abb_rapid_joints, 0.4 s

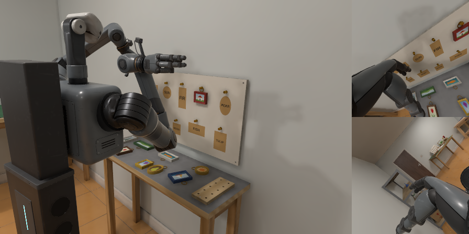R joints 51 0 -20 130 -116 -111 85, 289 -258 571, 62 -78 0, -78 -62 0, 96, tips 17 -10 123, 29 104 124, 6 104 124, -13 40 66. L joints 86 77 -39 103 -95 99 -136, 503 169 486, 0 0 -100, -100 0 0, 96, tips 17 13 122, 29 -106 124, 6 -107 125, -13 -40 69. Torso joints 587. Base. Camera -431 -726 596, 80 54 -26, 56 -83 2
T_ROB_R: MoveAbsJ [50.9,-0.2,-20.5,130.4,-116.3,-110.9,84.9], vmax, fine, tool0;
T_ROB_R: g_MoveTo 96.0;
T_ROB_R: Set_thumb [16.7,-10.5,122.6];
T_ROB_R: Set_index [28.8,103.5,124.2];
T_ROB_R: Set_middle [5.6,104.4,124.2];
T_ROB_R: Set_ring [-13.1,40.2,66.4];
T_ROB_L: MoveAbsJ [85.6,77.2,-38.8,103.0,-95.4,98.7,-135.5], vmax, fine, tool0;
T_ROB_L: g_MoveTo 96.0;
T_ROB_L: Set_thumb [16.9,12.8,121.9];
T_ROB_L: Set_index [29.0,-105.9,123.5];
T_ROB_L: Set_middle [5.6,-106.8,124.6];
T_ROB_L: Set_ring [-13.0,-39.5,68.6];
Set_torso [587.3];
Set_base [0.0,0.0,0.0];

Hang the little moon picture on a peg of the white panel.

T_ROB_R: Set_thumb [16.8,-10.7,123.1];
T_ROB_R: Set_index [28.5,103.6,124.2];
T_ROB_R: Set_middle [5.6,104.5,124.1];
T_ROB_R: Set_ring [-13.1,40.2,66.5];
T_ROB_L: MoveAbsJ [83.7,79.5,-40.3,106.3,-98.5,99.6,-127.2], vmax, fine, tool0;
T_ROB_L: g_MoveTo 89.1;
T_ROB_L: Set_thumb [17.0,4.4,123.8];
T_ROB_L: Set_index [28.5,-98.0,124.8];
T_ROB_L: Set_middle [5.6,-99.1,124.7];
T_ROB_L: Set_ring [-12.9,-39.9,67.1];
